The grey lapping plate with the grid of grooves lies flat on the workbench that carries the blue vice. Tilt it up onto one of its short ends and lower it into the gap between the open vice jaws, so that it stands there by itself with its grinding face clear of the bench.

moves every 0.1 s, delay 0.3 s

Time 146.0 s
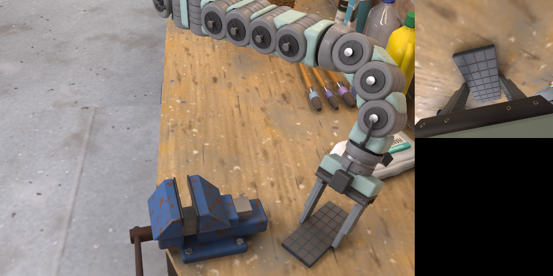C541 R553675378465588468568500427069e544601443

R502472499501501495500
R502468499502502490500
R502466500503503486500
R501463500504504482500
R502459500505505479500
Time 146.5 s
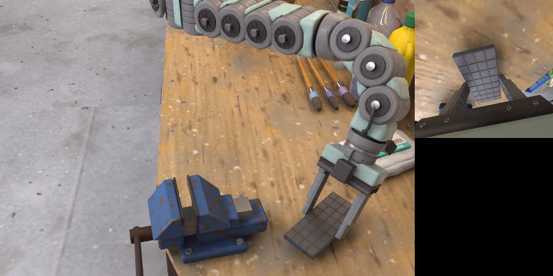C541 R554667378470590469568497426069e541596442

R503456499507506477500
R503455499509507474500
R505454498511507471500
R503460499513507470500
R505466500514507471500
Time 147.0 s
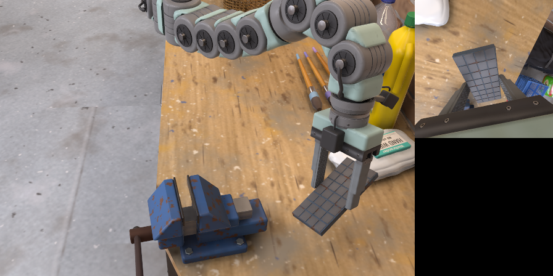C541 R556645379503598479557481420069e524593436

R503471499515506472500
R502474499516506472500
R501479500517506472500
R501483499517504474500e448505488
R501487499516503476500e458505489
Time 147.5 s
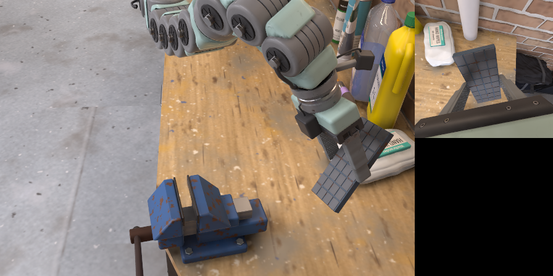C541 R558627379550587499535479409069e497585422

R497489498514503480500
R500493499512502483500
R499496497509502488500
R499496497505501493500
R499498499503500496500
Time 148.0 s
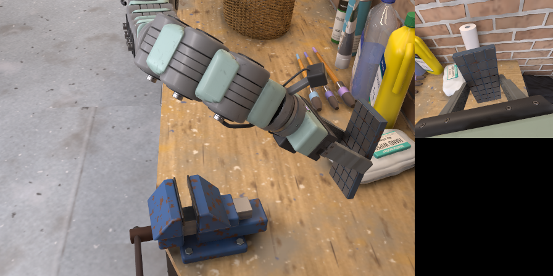C541 R559620379581557516523495403069e476590415

hold
hold
hold
hold
B498497500
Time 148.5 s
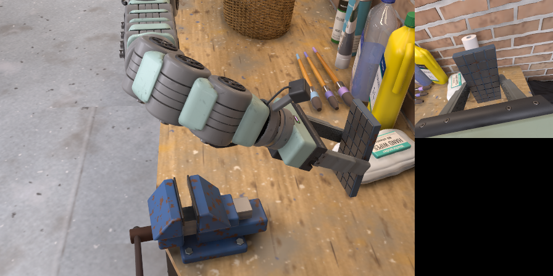C541 R558619378586547519522500402069e472592413

B494489500
B488478500
B483468500
B478459500
B475452500
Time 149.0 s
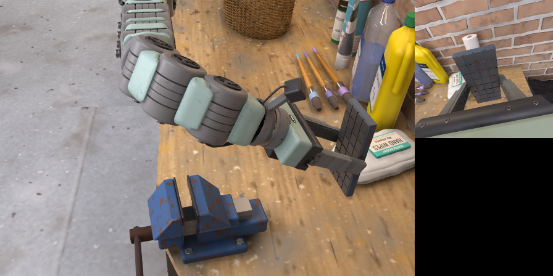C541 R555619378586547519522500402069e470592413

B472447499
B471445499
B471445500
B472447500
B474451500
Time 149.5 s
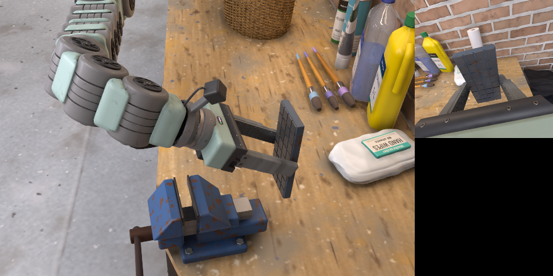C541 R525619377586547519522500402069e444592412

B477457500
B481465500
B486475500
B492486500
hold
